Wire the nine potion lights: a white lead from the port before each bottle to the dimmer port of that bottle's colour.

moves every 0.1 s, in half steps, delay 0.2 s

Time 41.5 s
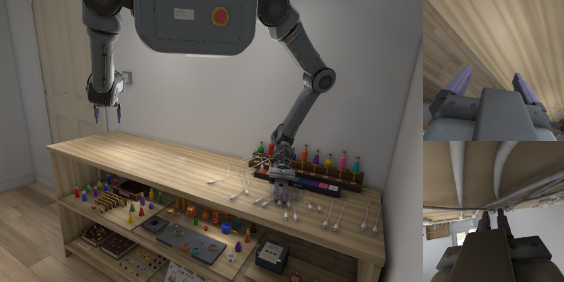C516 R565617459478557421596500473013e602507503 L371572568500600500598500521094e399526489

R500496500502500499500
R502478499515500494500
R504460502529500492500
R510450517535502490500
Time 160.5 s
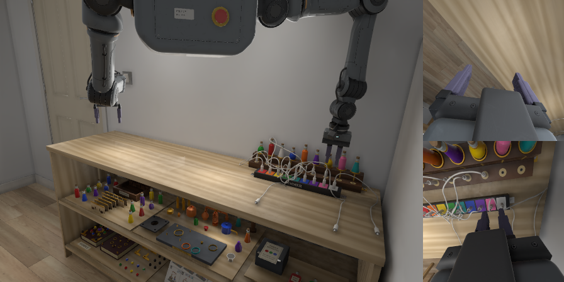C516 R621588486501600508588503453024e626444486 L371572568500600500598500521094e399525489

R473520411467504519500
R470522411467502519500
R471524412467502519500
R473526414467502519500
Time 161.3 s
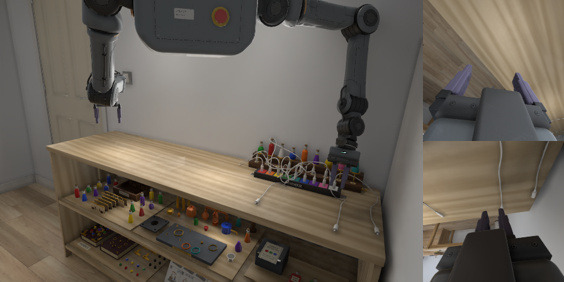C516 R608597448472587460585503448024e626459491 L371572568500600500598500521094e399525489

R472534417467502519500e473596510
R476536426467502519500e464602508
R484538447468502518500
R491536470476502515500
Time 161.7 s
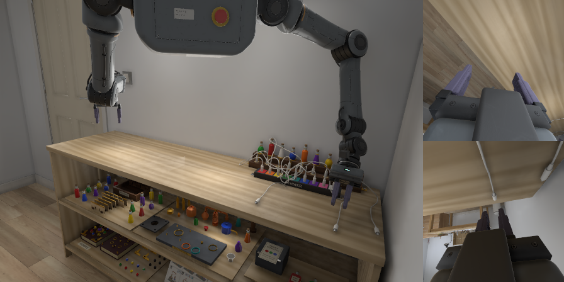C516 R603604431461572443584501445024e621479494 L371572568500600500598500521094e399525489

R495528489
R499516498497500500500
hold
R500502500
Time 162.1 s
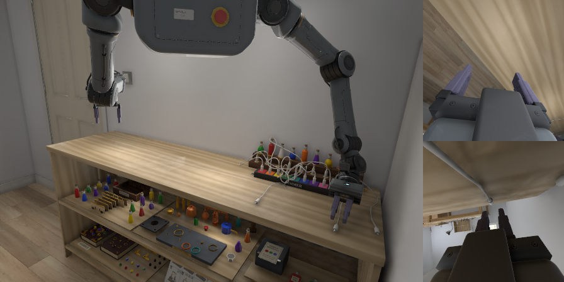C516 R600611423453557432583500444024e613497493 L371572568500600500598500521094e399526489

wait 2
R500514503
R500528503
R496528501
R499520498
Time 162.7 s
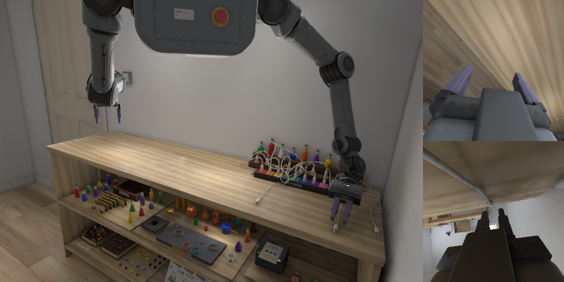C516 R600613424454557432583500444024e612498493 L371572568500600500598500521094e399526489

R500512500
hold
hold
R498504501501500502476
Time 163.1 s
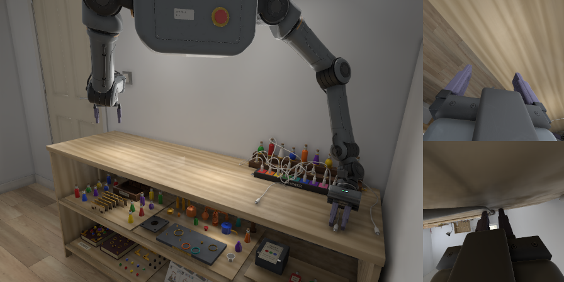C516 R600617424454557432583500444024e610503491 L371572568500600500598500521094e399526489

hold
R498504501502500499500
hold
hold
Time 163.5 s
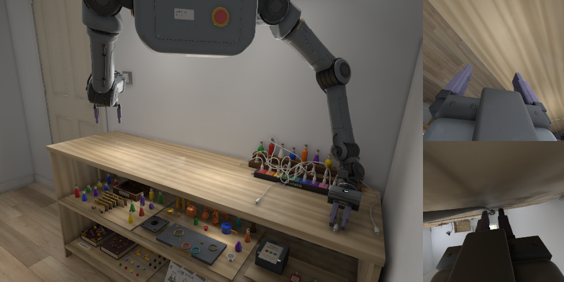C516 R600617423454557432583500444016e610503491 L371572568500600500598500521094e399526489

hold
R502486506509500496500
R506454515521498488500
R519428533529498482500
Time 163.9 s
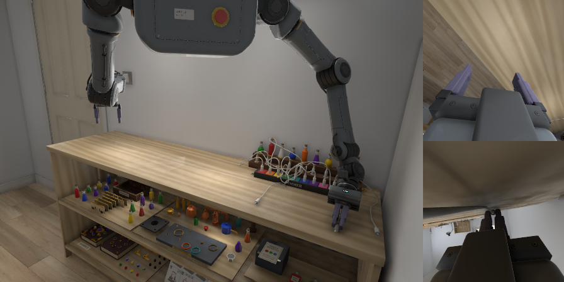C516 R600617424454558433583500444011e610503491 L371572568500600500598500521094e399526489

R530426559532500482500
R536430575530500483500
R537432579530498483500
R540432580530498483500
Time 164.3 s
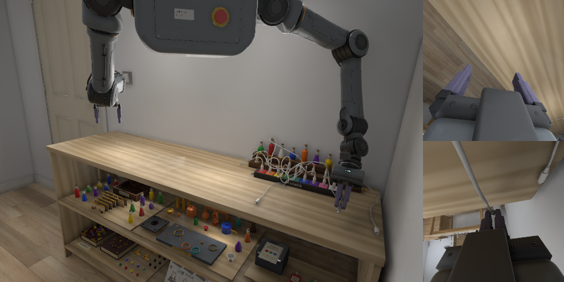C516 R605603433464576447583501445011e621479493 L371572568500600500598500521094e399526489

R542432579532498482500
R542440583532498482500e503396470
R543452587533498481500
R545464591533500481500
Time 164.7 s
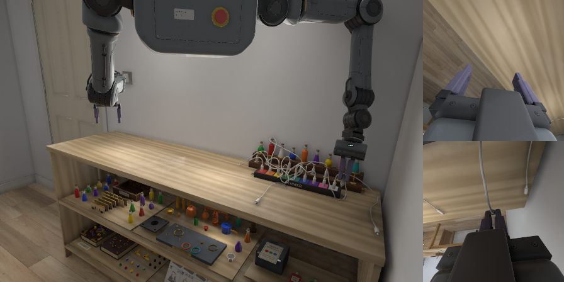C516 R614588451477591466585502447011e626452490 L371572568500600500598500521094e399526489

R548476594532500479500
R549486600532498479500
R549490600533498481500
R549496595533498481500
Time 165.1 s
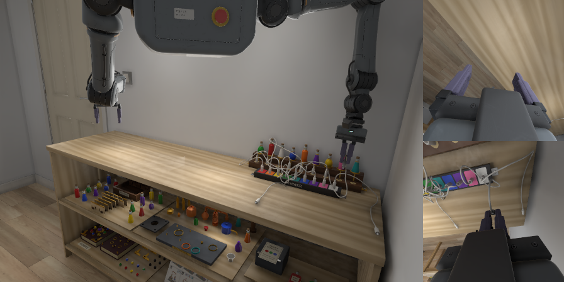C516 R624581472491599490585502448011e625437484 L371572568500600500598500521094e399525489

R547506589532498479500
R540528580532498479500
R532552566533498481500
R522568548533498481500
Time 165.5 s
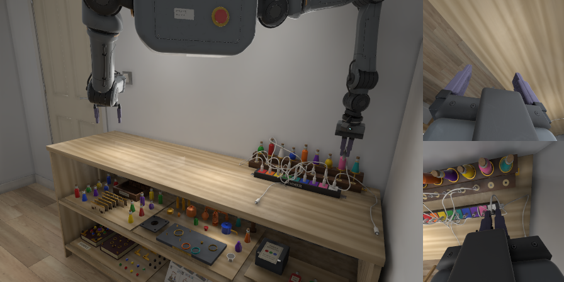C516 R635581492506599514587502450011e625436482 L371572568500600500598500521094e399525489

R516576533534498478500
R507578517534498478500
R498576501532498479500e476646525
R494556492526498484500e477612502
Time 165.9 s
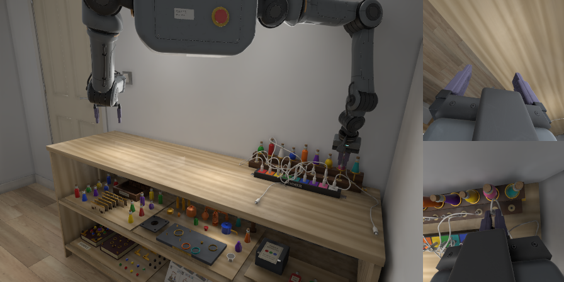C516 R640596502520590538588501452011e626455489 L371572568500600500598500521094e399525489

R495526489
R499506496503500498500
hold
hold
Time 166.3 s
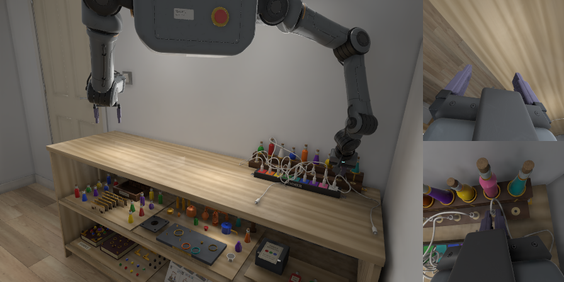C516 R639605502527581551588500453011e622478492 L371572568500600500598500521094e399525489

hold
hold
R500508497
R500516497
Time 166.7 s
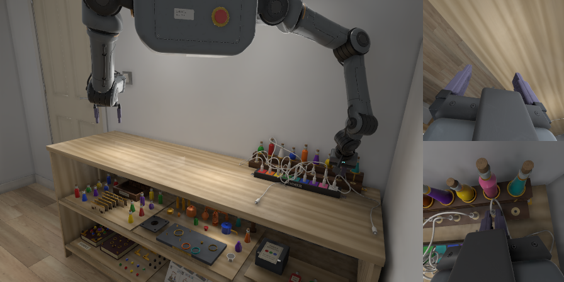C516 R639605502527581551588500453011e622478492 L371572568500600500598500521094e399525489

R499518498
R499516498
R496516498
R496518498
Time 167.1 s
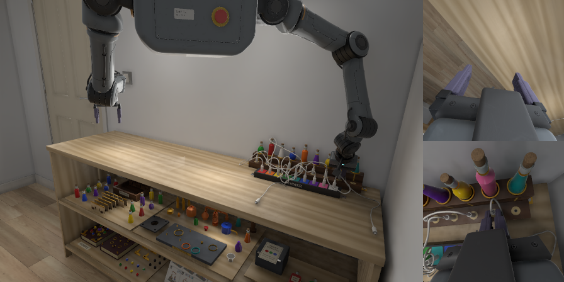C516 R639608501528581551588500453011e621481492 L371572568500600500598500521094e399525489

R495520496
R493522497
hold
R496514498
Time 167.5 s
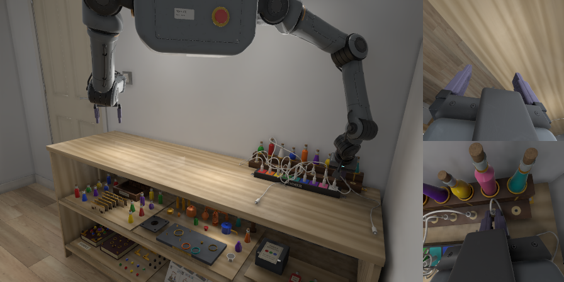C516 R639609501528580553588500453011e620483491 L371572568500600500598500521094e399525489

R497508500
R500500500
R500498500
hold
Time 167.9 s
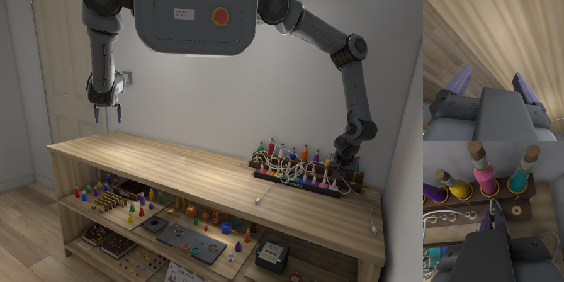C516 R639610501528581552588500453011e620483491 L371572568500600500598500521094e399526489

hold
R500498500500502500513
hold
hold
hold
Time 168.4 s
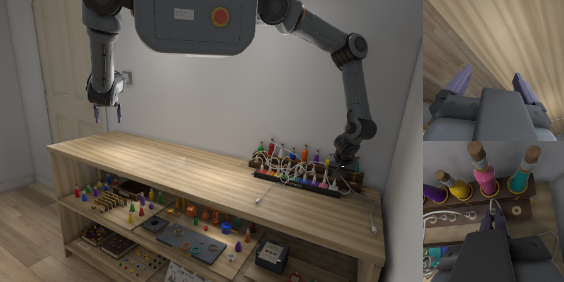C516 R639610501528582551588500452011e621482491 L371572568500600500598500521094e399526489

hold
hold
R495488493492500506500
R488464484479500512500
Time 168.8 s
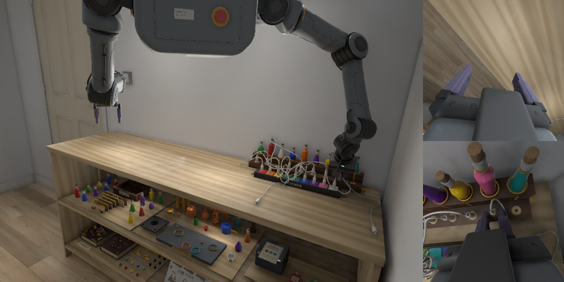C516 R639609501528581551588500452024e621482491 L371572568500600500598500521094e399525489

R475442479470500517500
R452432478467500519500
R432432477468502521500
R425436478468502521500
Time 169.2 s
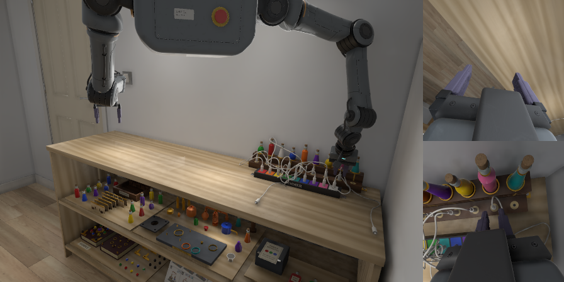C516 R637602498521589539588500452024e625468492 L371572568500600500598500521094e399525489

R418450475466500522500
R415472470465500520500
R409492466467500519500
R406508462467502519500
